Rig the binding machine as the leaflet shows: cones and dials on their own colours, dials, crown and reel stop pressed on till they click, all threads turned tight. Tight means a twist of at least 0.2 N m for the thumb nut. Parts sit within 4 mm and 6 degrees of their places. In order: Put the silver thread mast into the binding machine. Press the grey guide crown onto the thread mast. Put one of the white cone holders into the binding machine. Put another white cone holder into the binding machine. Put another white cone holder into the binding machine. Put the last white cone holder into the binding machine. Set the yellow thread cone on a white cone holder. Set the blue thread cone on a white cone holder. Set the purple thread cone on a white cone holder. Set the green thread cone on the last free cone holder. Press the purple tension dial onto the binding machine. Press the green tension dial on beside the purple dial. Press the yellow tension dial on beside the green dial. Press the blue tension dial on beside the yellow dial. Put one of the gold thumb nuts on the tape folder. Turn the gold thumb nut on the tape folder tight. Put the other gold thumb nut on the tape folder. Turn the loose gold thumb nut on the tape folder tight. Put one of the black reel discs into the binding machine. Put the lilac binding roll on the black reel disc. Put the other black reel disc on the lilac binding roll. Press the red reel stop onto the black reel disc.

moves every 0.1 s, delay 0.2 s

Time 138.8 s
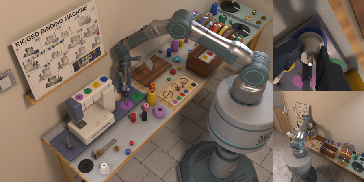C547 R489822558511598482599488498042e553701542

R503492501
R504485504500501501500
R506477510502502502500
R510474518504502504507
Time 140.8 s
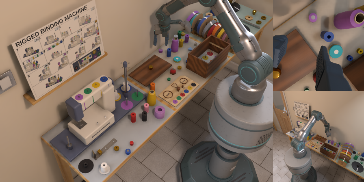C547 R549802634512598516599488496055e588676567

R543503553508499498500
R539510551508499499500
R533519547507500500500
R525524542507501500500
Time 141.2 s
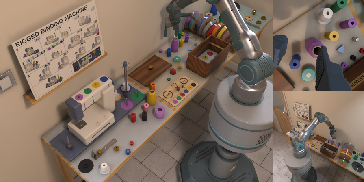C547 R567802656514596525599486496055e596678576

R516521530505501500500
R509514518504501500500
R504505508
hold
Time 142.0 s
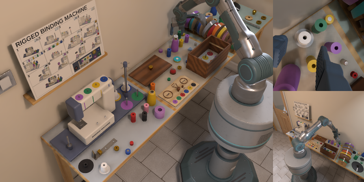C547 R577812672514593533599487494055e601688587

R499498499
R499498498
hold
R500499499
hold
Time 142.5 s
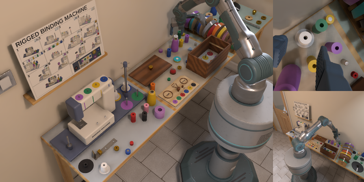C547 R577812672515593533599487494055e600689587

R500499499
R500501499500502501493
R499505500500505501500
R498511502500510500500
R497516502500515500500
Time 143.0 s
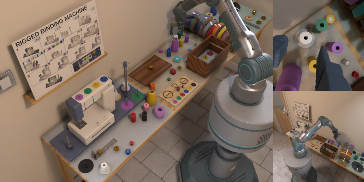C547 R577813672514594532599488492049e600689587

R498520503500515500500
R500521505
R502520505
R504516505
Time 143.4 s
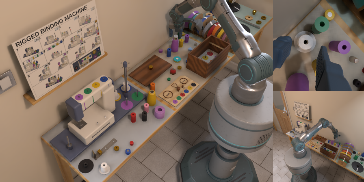C547 R576820674520594529596487474048e597697590

R504511503
R502504502
hold
hold
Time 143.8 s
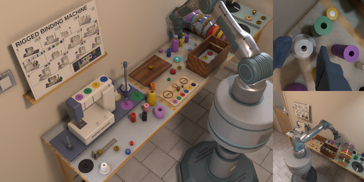C547 R577827676520594529596487474048e597703593

R500499498500500500492
hold
R500499499
hold
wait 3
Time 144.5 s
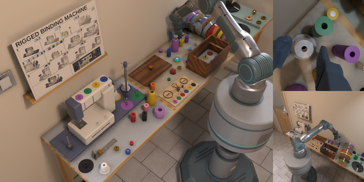C547 R577827676520594529596487474048e597704593

hold
R500498499501500500495
R499499499
R498499499500500500497
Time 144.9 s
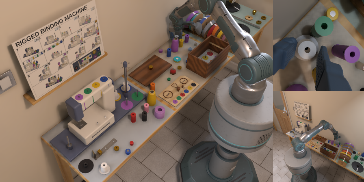C547 R577827676520594529596487474037e597703593

R499500500
hold
hold
R500498499500500500492
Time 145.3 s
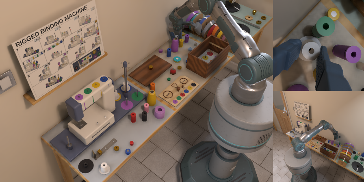C547 R576827676520594529596487474032e597704593

hold
hold
hold
R500499499501500500492
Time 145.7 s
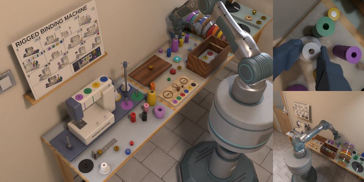C547 R576827676520594529596487474031e597704593

hold
hold
hold
R501493498
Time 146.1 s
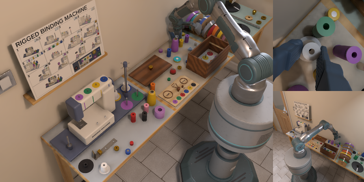C547 R576827676520593530596487474030e596704593

R500486498
R499478496501499501500
R498473494501497502500
R496466490502496503500
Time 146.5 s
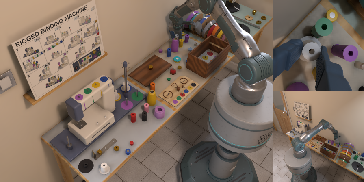C547 R576824676520593530596488474030e597702592

R493461487503495503500
R486455480503493502500
R479452473502491500500
R474458462500489499500
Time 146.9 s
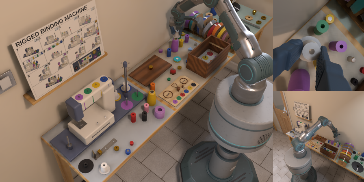C547 R573808671514593535598493481030e599686584

R471470452498488498500
R470482445497488497500
R470490442497488497500
R471495440498488498500
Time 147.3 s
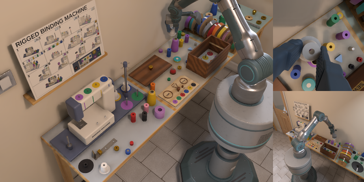C547 R563795656510593537599491496030e598674574

R472497439498488499500
R473498439498488499500
R472499440499488500500
R472499439499488500500
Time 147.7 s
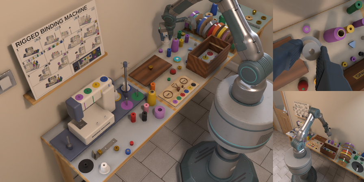C547 R551793632507593536598488513030e593666560

R472499439499488500500
R472499439499488500500
R472499440499488500500
R472499440499487500500
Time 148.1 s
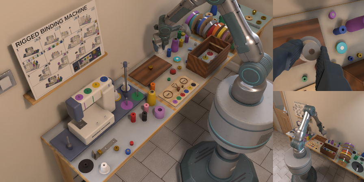C547 R539793607501593537595487529030e589661548

R472499440499487501500
R472499440500488501500
R472499440500488501500
R472500439500488501500
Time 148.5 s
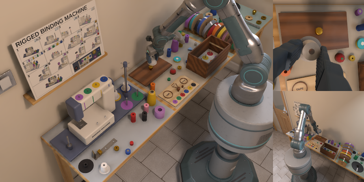C547 R525792580494593536587487548030e584658532

R471500440500487502500
R471501441501488502500
R470503442501488502500
R467507444501489501500
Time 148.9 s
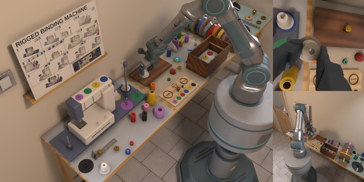C547 R515793558487592536579488560030e581658523

R465511448500490501500
R464518458499492499500
R467522470497494498500
R475519483496497498500
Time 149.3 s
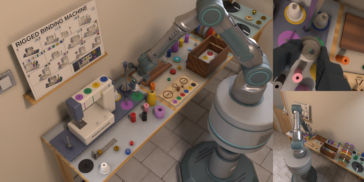C547 R499798534481592535568486572030e572665510

R485512491497498499500
R494505497
R499501499
hold
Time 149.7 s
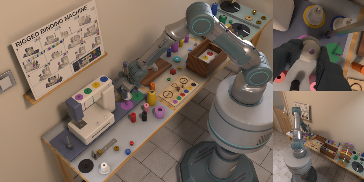C547 R491804529483593531566487574030e566671508

hold
hold
hold
R502498501
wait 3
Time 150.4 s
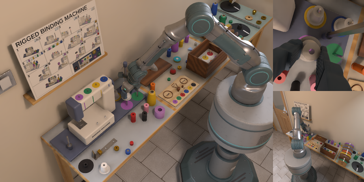C547 R491804529483593531566487574030e565671508

R501504499
R501510499
R500515500
R501518500500500500500
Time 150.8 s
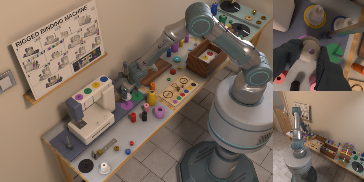C547 R491806529483593531566487574030e564673509

R502525500
R501530500
R501527500500500500500
R502519500
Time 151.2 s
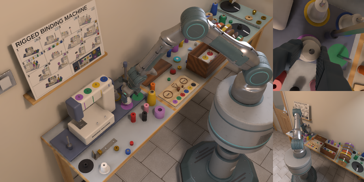C547 R491816530483593531566487574030e559679509

R502509499
hold
hold
R501498500
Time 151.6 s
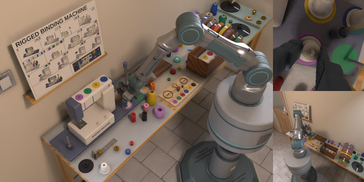C547 R491822530483593531566487574030e556683509

R501498500500500500512
hold
hold
hold
hold
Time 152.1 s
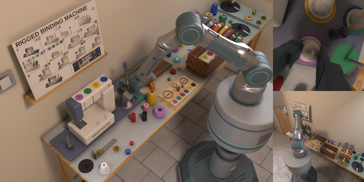C547 R491822530483594531566487574030e556683509

hold
R502498500
R504493499
R507486497500502500500
R510478490499505500500
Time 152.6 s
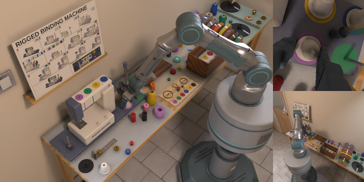C547 R491822530483594531566487574042e556683509

R511475481497508499500
R506476464493515499500
R500482449490521498500
R492489438487525498500
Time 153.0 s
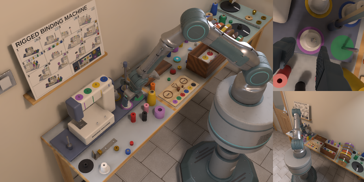C547 R494812522487595529574490566042e561676505

R487495433485527499500
R483499431484527499500
R482500431484527498500
R481502431483527498500
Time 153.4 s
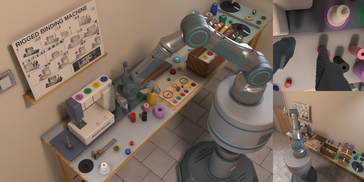C547 R490810499496599516592497540042e561678498

R480502431483528499500
R479502431483528499500
R478501431484528498500
R478501431484528498500
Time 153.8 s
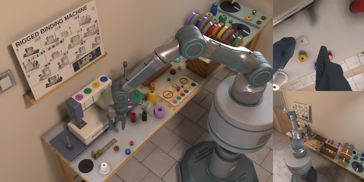C547 R482811471500600495600500502042e556686491

R479501432484528499500
R481501440485525500500
R484501450487520500500
R489500466491514500500
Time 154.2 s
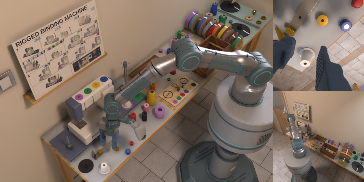C547 R472812441496596473591492460042e552698481

R493500479494509500500
R497499490
hold
hold
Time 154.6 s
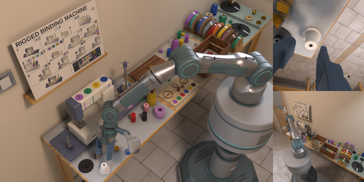C547 R468812431493594466585488448042e551702478

hold
R501507497
R500515494
R499525490
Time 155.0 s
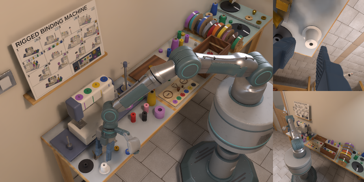C547 R468812430492593465585488448042e551702478

R498528488
R500526489
R500519492499501501495
R499510496
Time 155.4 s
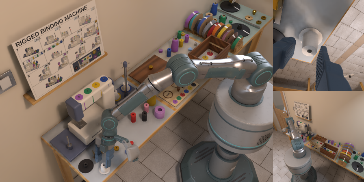C547 R467823426493594465585488448042e549710476

R499504500500500500500
hold
hold
hold
